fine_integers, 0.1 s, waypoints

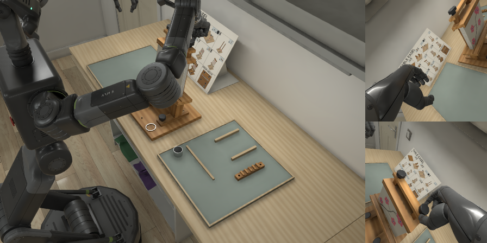R 556 -105 1232, -7 9 -99, 86 52 -2, 15, tips 16 26 124, 15 68 125, 6 45 69, -10 42 62, -22 40 55. L 497 344 1191, 0 0 -100, -87 50 0, 37, tips 15 -21 124, 21 -73 125, 4 -73 125, -12 -73 122, -27 -75 109. Base. Camera -40 -1010 1887, 37 61 -70, 85 -53 0
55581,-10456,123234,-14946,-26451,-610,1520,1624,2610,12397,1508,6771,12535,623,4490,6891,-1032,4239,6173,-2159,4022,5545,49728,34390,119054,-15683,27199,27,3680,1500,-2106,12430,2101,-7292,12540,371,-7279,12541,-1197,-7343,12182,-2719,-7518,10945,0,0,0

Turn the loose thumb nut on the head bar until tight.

55586,-10513,123299,-14890,-26507,-611,1997,1799,2254,12398,1415,7189,12541,620,4490,6815,-1039,4233,6140,-2182,4037,5396,49696,34398,119065,-15739,27180,5,3706,1491,-2118,12430,2095,-7226,12536,374,-7285,12538,-1194,-7377,12186,-2763,-7496,10943,-17,8,2
